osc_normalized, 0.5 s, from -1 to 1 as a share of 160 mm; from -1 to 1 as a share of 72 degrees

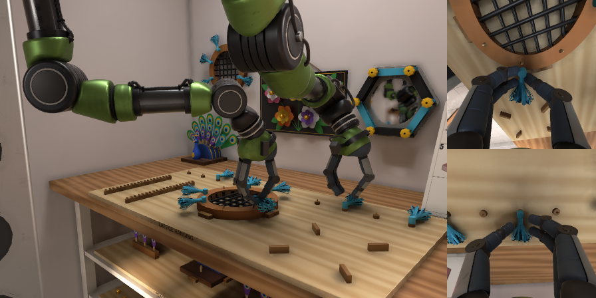R 616 -166 801, -1 3 -100, -7 100 3, 22, tips 0 -20 146, 12 19 147, -12 19 147. L 421 -45 805, -3 1 -100, 91 -41 -3, 6, tips 0 12 145, 12 -11 146, -12 -11 146. Base. Camera -181 -543 1048, 70 70 -17, 70 -71 -2

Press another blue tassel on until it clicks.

[0.010, -0.008, -0.145, -0.002, -0.006, 0.000, 0.65, 0.000, 0.000, 0.000, 0.000, 0.000, 0.000, 0.000, 0.000, 0.000, 0.015, 0.052, -0.032, 0.000, 0.000, 0.000, 1.00, 0.000, 0.000, 0.000, 0.000, 0.000, 0.000, 0.000, 0.000, 0.000, 0.000, 0.000, 0.000]
